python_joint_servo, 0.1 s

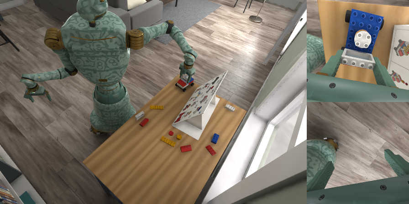R joints -5 -3 56 122 140 140 73, 194 -472 681, 1 0 -100, 5 -100 0, 110. L joints 106 134 -107 114 -126 94 80, 152 603 831, 0 0 -100, 80 60 0, 63. Torso joints 245. Base. Camera 1102 230 1741, -62 10 -78, 9 99 6
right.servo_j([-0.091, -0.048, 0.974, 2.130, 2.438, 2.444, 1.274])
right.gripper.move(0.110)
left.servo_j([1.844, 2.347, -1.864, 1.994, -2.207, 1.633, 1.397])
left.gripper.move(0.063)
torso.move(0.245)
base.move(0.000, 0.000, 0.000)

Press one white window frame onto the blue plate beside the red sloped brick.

left.servo_j([1.846, 2.347, -1.870, 1.995, -2.209, 1.629, 1.400])
left.gripper.move(0.053)
